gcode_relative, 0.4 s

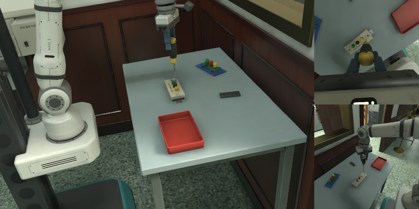R 516 2 994, 1 0 -100, -61 -79 0, 31. Base. Camera 240 -1089 1414, 15 84 -51, 96 -24 -12

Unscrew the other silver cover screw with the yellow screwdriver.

G91 G1 X5.8 Y22.1 Z0.2 A0.5 B0.4 C-48.7 S21.7
